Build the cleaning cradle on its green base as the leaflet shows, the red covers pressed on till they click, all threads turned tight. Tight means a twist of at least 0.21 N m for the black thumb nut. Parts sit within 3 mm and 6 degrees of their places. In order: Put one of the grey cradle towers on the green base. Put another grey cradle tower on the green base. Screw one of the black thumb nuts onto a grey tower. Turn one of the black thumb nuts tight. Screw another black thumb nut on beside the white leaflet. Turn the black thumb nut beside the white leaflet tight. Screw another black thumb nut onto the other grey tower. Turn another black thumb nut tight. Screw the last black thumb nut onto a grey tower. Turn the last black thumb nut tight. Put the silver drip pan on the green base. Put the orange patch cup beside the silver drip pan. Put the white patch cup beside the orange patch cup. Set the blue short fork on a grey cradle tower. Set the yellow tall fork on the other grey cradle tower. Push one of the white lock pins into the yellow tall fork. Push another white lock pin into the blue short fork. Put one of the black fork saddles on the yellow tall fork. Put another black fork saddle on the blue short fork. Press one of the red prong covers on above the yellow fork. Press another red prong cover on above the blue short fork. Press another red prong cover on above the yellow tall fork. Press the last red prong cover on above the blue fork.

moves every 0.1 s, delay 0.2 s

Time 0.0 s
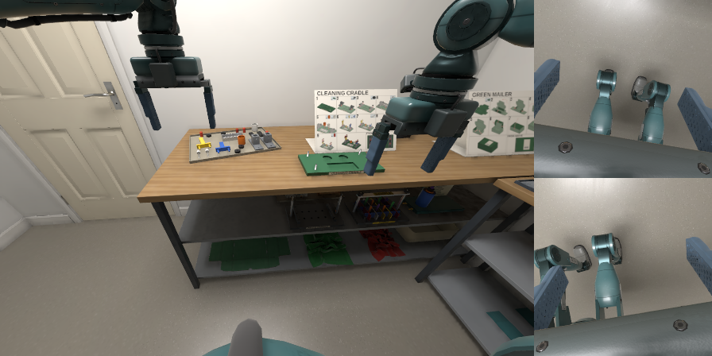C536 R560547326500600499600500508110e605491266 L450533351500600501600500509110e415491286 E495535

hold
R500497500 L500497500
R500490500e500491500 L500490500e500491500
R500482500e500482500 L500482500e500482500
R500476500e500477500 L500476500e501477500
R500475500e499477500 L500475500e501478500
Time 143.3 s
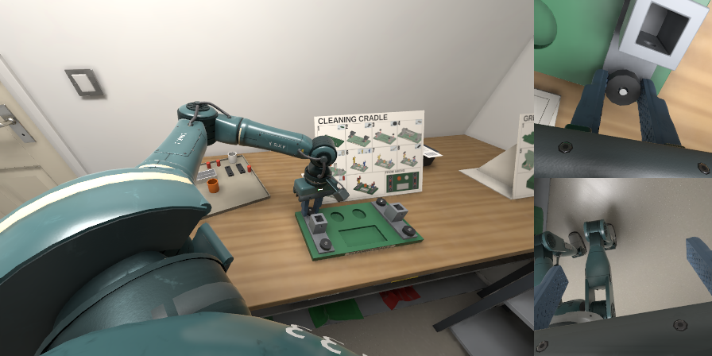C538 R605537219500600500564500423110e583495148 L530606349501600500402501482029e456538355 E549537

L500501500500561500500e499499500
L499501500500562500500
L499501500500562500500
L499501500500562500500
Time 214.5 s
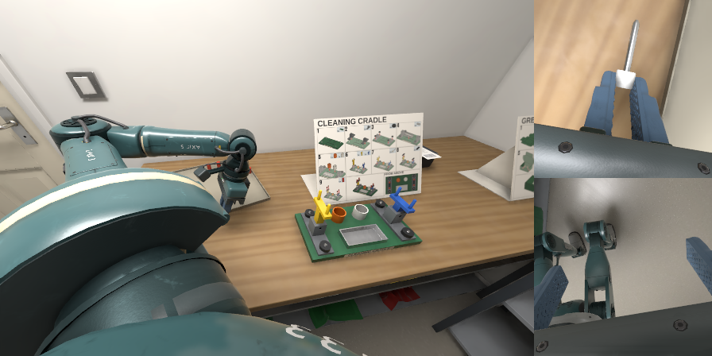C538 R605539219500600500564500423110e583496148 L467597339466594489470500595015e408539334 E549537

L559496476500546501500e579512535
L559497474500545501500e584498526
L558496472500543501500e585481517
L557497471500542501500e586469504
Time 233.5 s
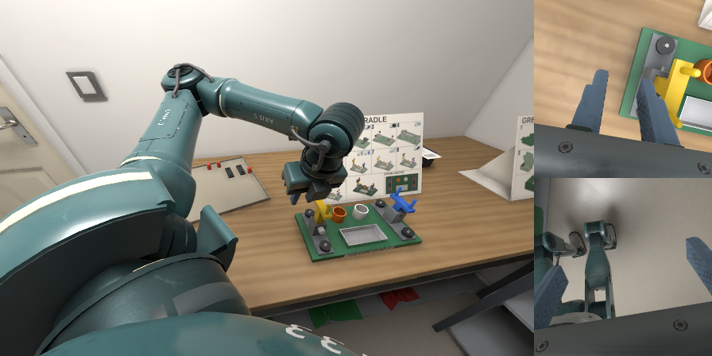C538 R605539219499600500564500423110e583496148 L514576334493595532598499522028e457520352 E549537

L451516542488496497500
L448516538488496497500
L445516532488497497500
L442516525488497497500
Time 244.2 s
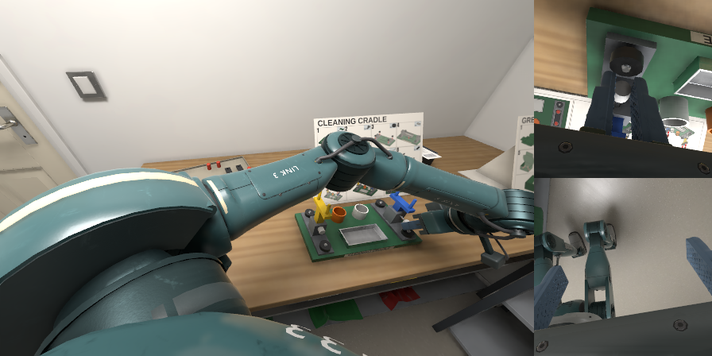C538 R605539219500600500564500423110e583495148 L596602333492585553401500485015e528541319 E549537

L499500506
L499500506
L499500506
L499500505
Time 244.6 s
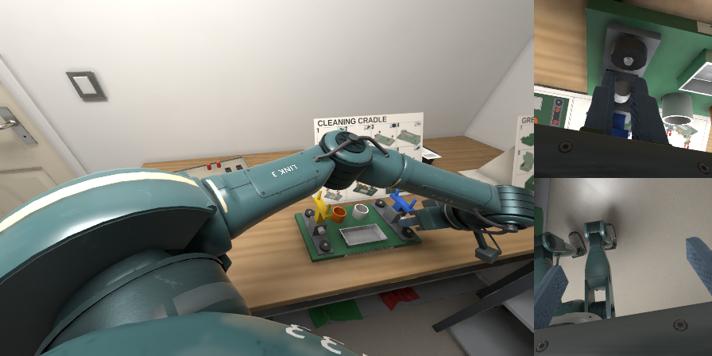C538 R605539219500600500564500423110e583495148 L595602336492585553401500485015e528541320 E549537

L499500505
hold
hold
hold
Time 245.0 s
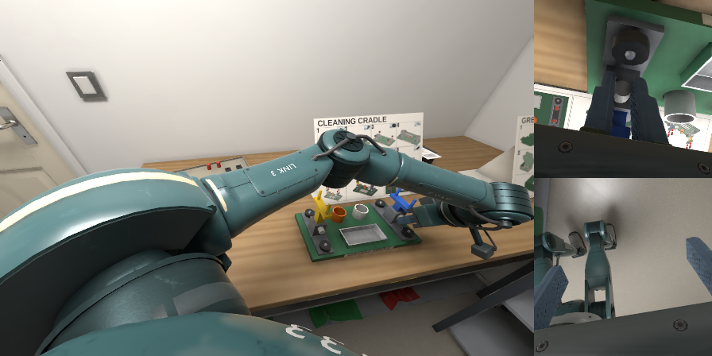C538 R605539219500600500564500423110e583495148 L595602337492585552401500485015e527540321 E549537

L500501502
L500501501501500500513
hold
L500501500
hold
L500498498
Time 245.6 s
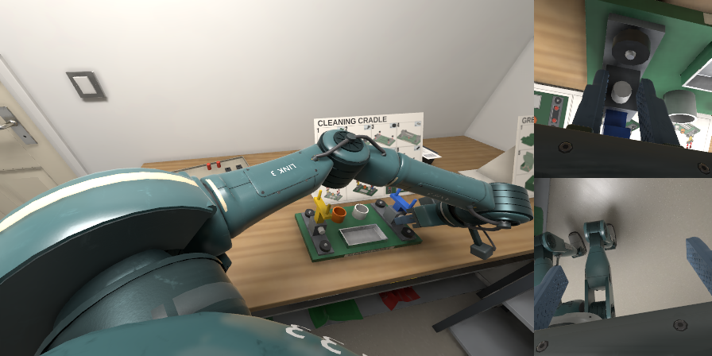C538 R605539219500600500564500423110e583495148 L595602338492585553401500485028e527541321 E549537

L501488492
L503476486
L503461482
L500451484499499500500
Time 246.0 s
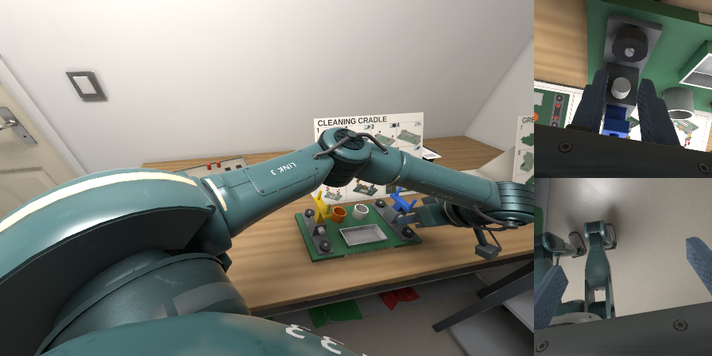C538 R605539219500600500564500423110e583495148 L595599335492585553401500485028e527540321 E549537

L490446497497499499500
L477450513496498499500
L464463526495498500500
L455476532495497500500
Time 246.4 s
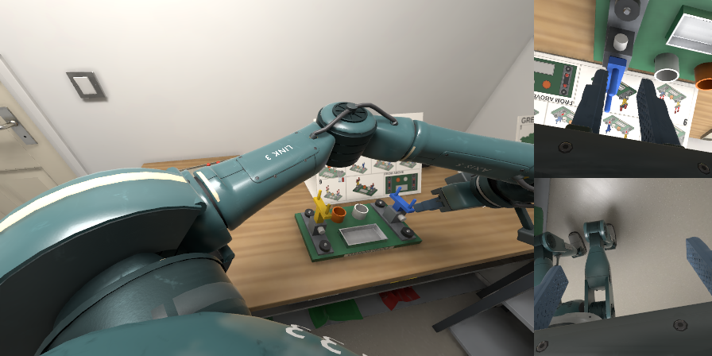C538 R605539219499600500564500423110e583495148 L593578332493586551401501485028e526529322 E549537

L450490535495497499500
L448499536495497499500
L448506536494497500500
L447509536494497500509
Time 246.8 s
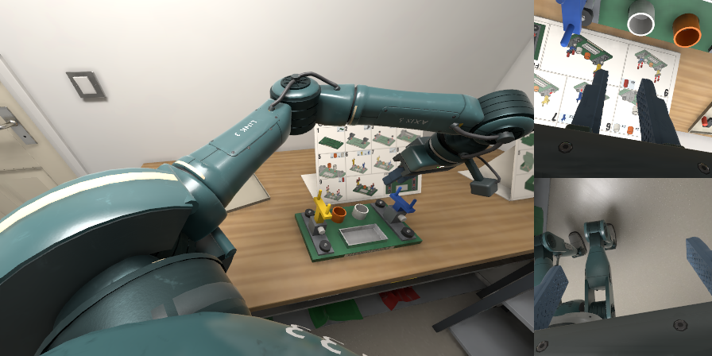C538 R605539219499600500564500423110e583495148 L574570345492589544402501481028e508522338 E549537

L448510535494497499500
L448510535494497499500
L448510536493497499500
L449510536493497499500e446507508
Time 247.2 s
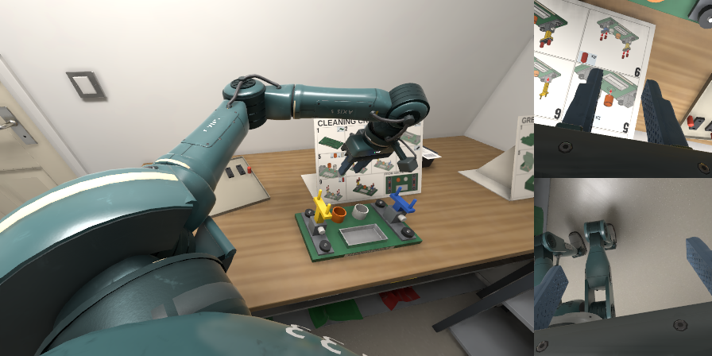C538 R605539219499600500564500423110e583495148 L552573360492593536403501477037e485525350 E549537

L450509535494497499500
L449508535494497498500
L448509535494497498500
L449510535494497499500
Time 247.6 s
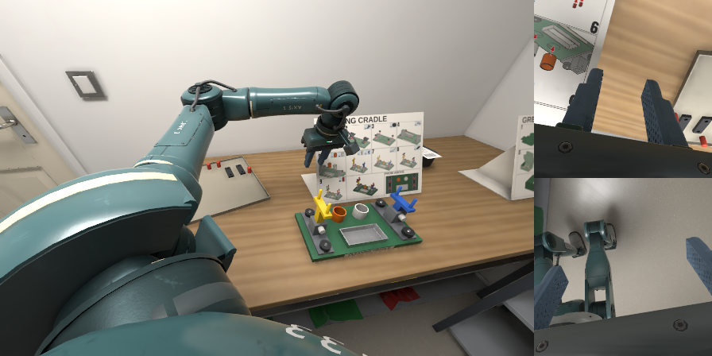C538 R605539219499600500564500423110e583495148 L530577375493596527404500473037e462528355 E549537

L449510536494497499500
L449509536495497498500
L448509536495497498500
L449509535495497498500e478502493
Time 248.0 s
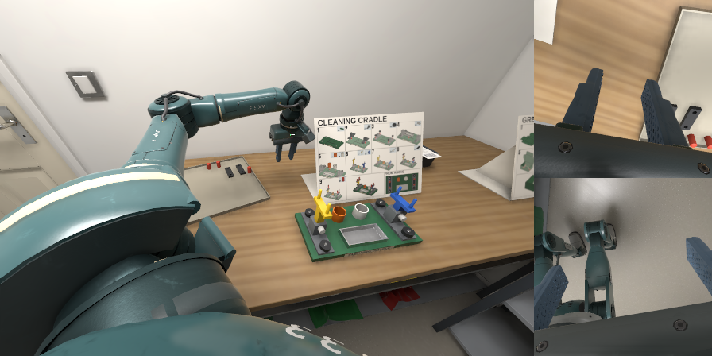C538 R605539219499600500564500423110e583495148 L509581390494598517405500469037e444533353 E549537

L450511535495497498500e484502495
L451514534495498498500
L451522533495498499500
L454528532496498499500
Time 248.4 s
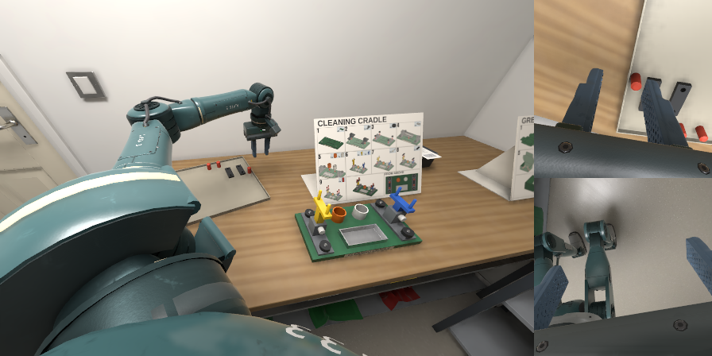C538 R605539219500600500564500423110e583495148 L487586405497600509406501465037e434536350 E549537

L463535526497498499500
L473539519497498499500
L484536511498499499500
L493529505499499499500
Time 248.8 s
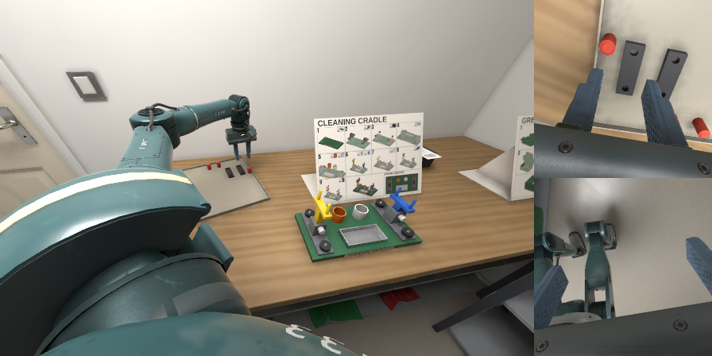C538 R605539219500600500564500423110e583495148 L470599417499600503407500462037e433539350 E549537

L498516502
hold
hold
hold
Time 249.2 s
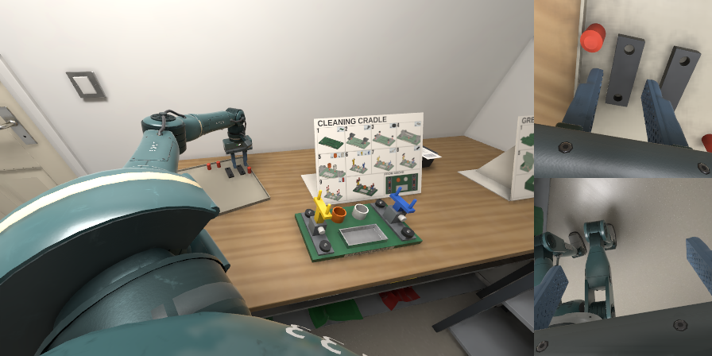C538 R605539219500600500564500423110e583495148 L466609420500600501408501461037e437542351 E549537

hold
L501507499500499500500
L501512499499498500500
L500513500
L500509500500499500500
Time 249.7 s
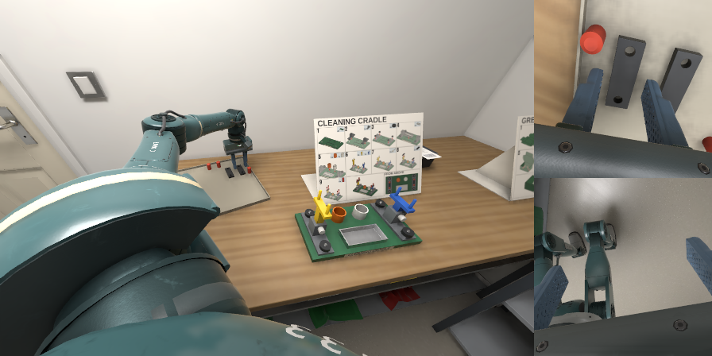C538 R605539219500600500564500423110e583495148 L467610420500600501408501460037e437543351 E549537

L500506500
L500504500500500500493
hold
L500501500500500500493
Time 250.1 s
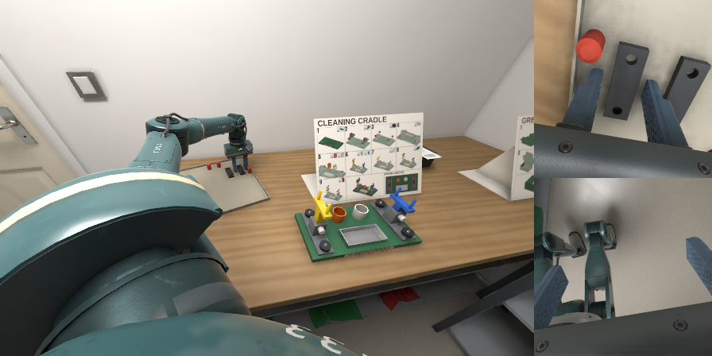C538 R605539219500600500564500423110e583495148 L467614420500600501409500459037e438544352 E549537

L500501500500500500493
L500501500500500500493
L500501500500500500493
hold
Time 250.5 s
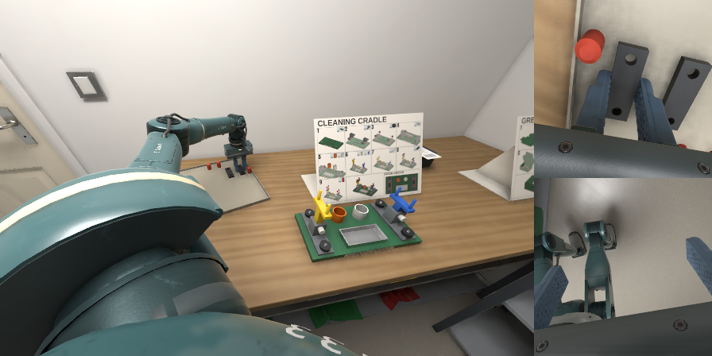C538 R605539219500600500564500423110e583495148 L467614420500600500409500459024e438544352 E549537

L500501500500500500493
L500498500
L502487498
L505474494
L516466480500502500500
L527466465500503500500
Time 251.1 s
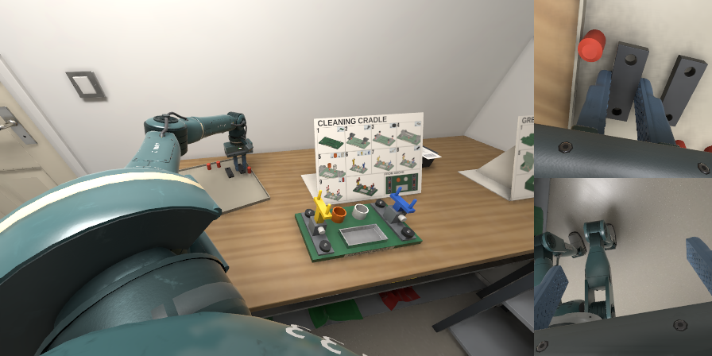C538 R605539219500600500564500423110e583495148 L467611419500600500409500459023e437544351 E549537

L534469456500504500500
L537472453500504500500
L538475452499504500500
L539477450499504500500e500494499
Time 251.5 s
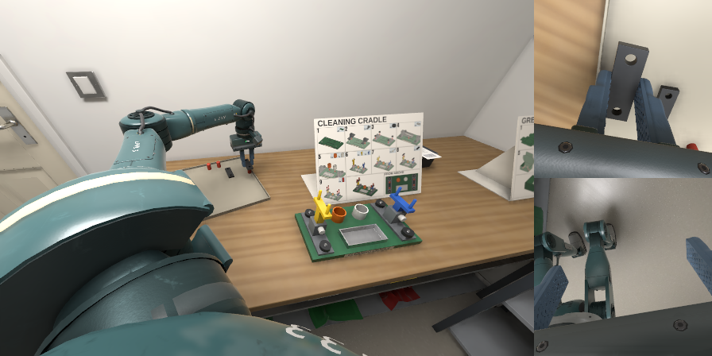C538 R605539219500600500564500423110e583495148 L478597404500600501407501463023e429540348 E549537

L539478450499505500500e504492501
L539478449499505500500
L540477449499505500500
L540477449499505500500
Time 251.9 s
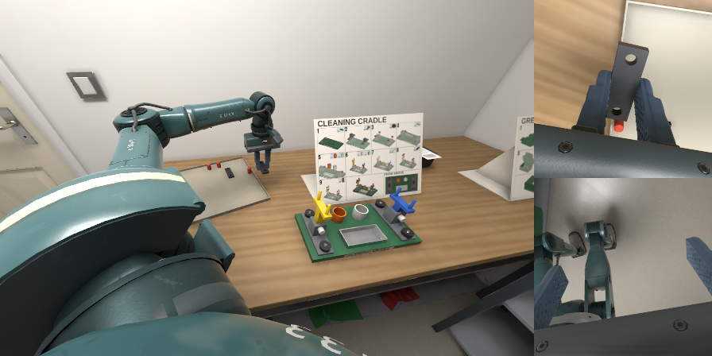C538 R605539219500600500564500423110e583495148 L494587384500600502405501469023e428538347 E549537

L539478450499505500500
L539478450499505500500
L539479450499505500500e534485509
L540480450499504500500e539483508
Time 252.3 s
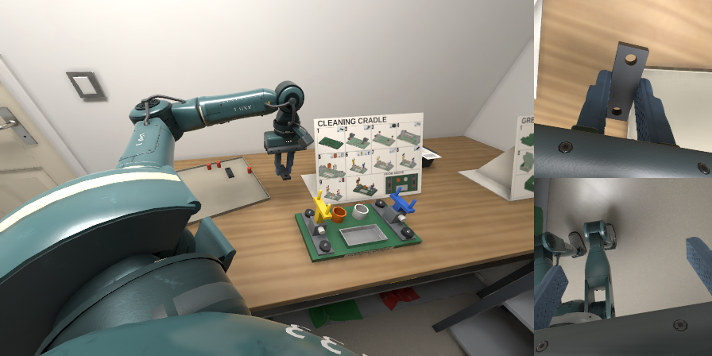C538 R605539219500600500564500423110e583495148 L510578363500600501403500476023e436535351 E549537

L538484452500503500500e540484506
L534490457500503500500e539485503
L525500468e531491501
L516508479499502500500
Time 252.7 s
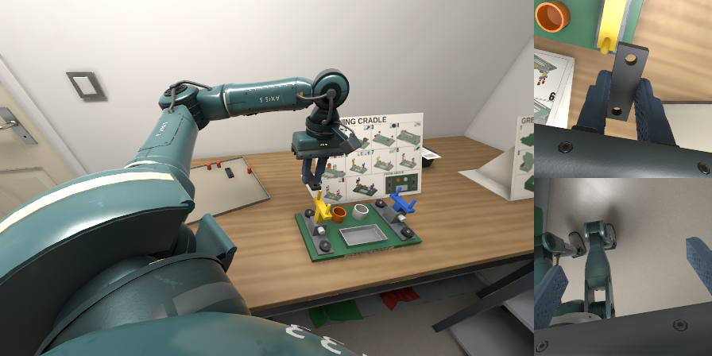C538 R605539219500600500564500423110e583495148 L527570342500600502402500482023e452528354 E549537

L507508491
L502503498
hold
L500500500
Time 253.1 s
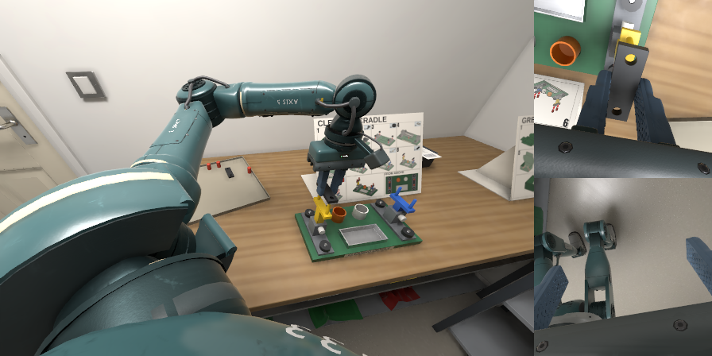C538 R605539219500600500564500423110e583495148 L532572334499600501401500484023e461526354 E549537

hold
L500503500500499499500
L499505500
L499506500
L500506500501500500500
L500506500
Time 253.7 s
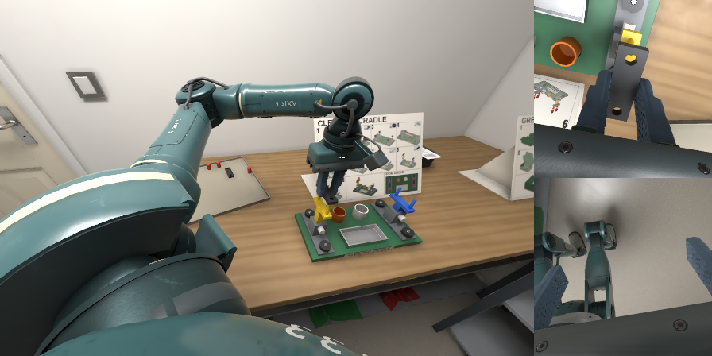C538 R605539219500600500564500423110e583495148 L532573334501600501401501483023e460527354 E549537

L500506500
L500506500
L500506500
L500506500
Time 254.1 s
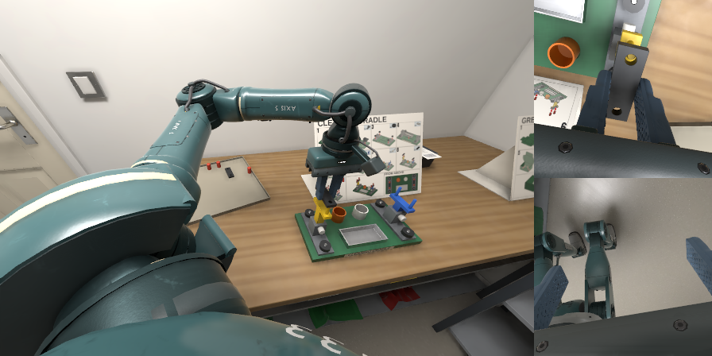C538 R605539219500600500564500423110e583495148 L532576334500600502401501483023e460528355 E549537

L500506500
L500506500
L500505500
L500505500
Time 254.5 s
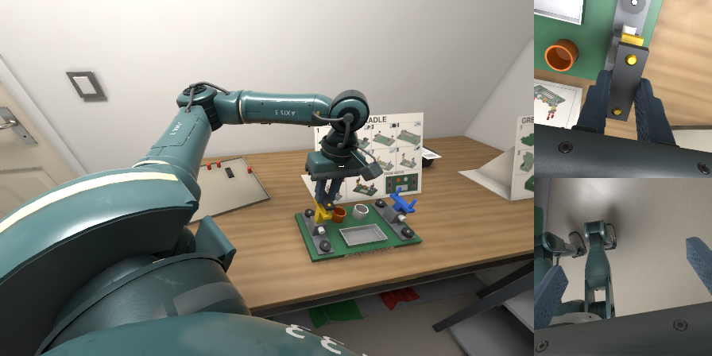C538 R605539219500600500564500423110e583495148 L532578334500600502401501483023e460529355 E549537

L500506500
L500506500
L500506500
L500506500
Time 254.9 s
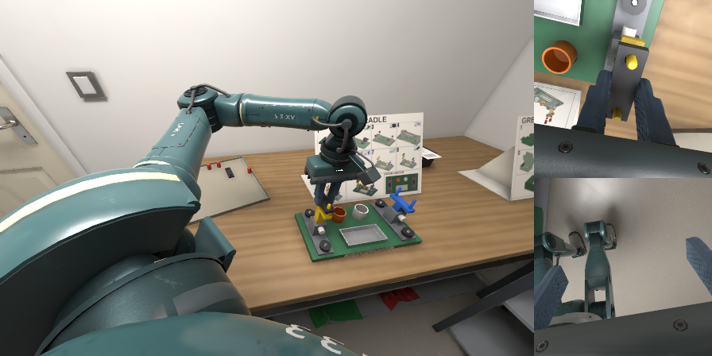C538 R605539219500600500564500423110e583495148 L532581334500600502401501483023e460530355 E549537

L500506500
L500504500
hold
L500502500
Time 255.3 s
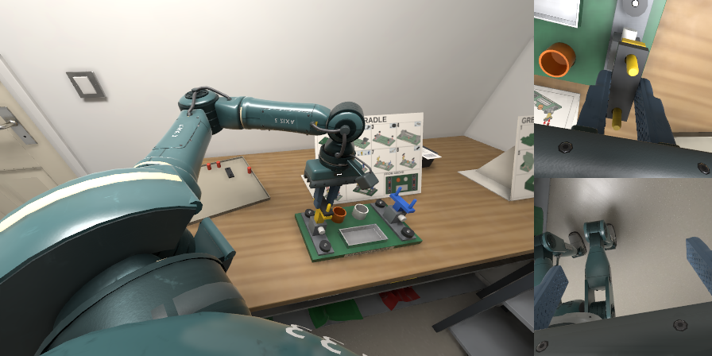C538 R605539219500600500564500423110e583495148 L532583334501600502401501483023e460531355 E549537

hold
hold
L500500500
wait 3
L500500500500500500512
L500501500
hold
L500501500
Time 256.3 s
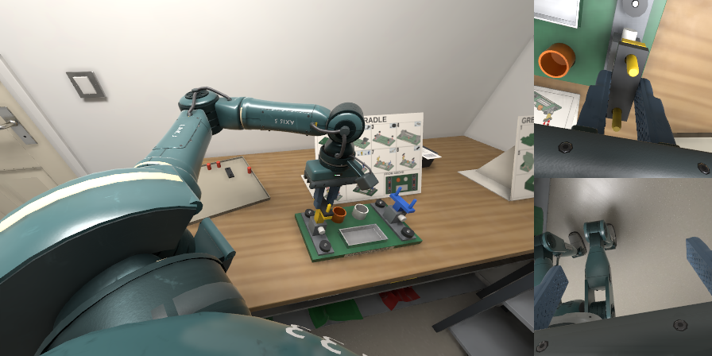C538 R605539219500600500564500423110e583495148 L532583334501600502401501483025e460531355 E549537

L500495500
L500483500
L496472505500499500500
L486470515
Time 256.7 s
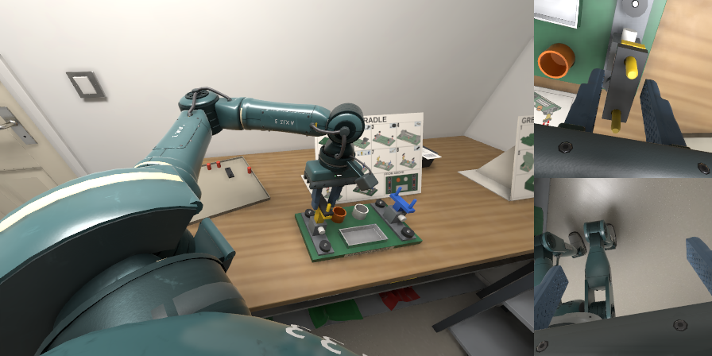C538 R605539219500600500564500423110e583495148 L532583334500600502401501483035e460531355 E549537

L474477527500498500500
L464493536500497500500
L459508542500497500500
L457517544500496501500
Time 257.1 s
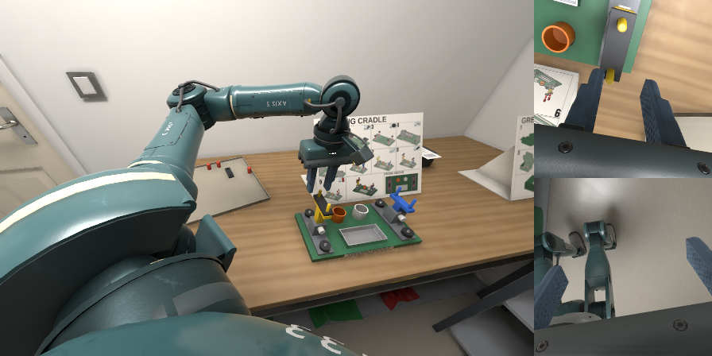C538 R605539219499600500564500423110e583495148 L527572340501600502402501481035e453528354 E549537

L457519544500496501503
L458520543500496500500
L458520543500496500500
L458520543500496500500
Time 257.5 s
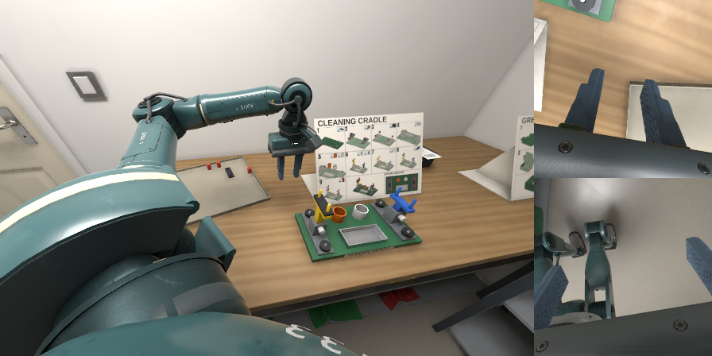C538 R605539219499600500564500423110e583495148 L509577358500600501403501476035e435535350 E549537

L458520543501496501500
L457520543501495501500
L458520543500495500500
L459520543500496500500
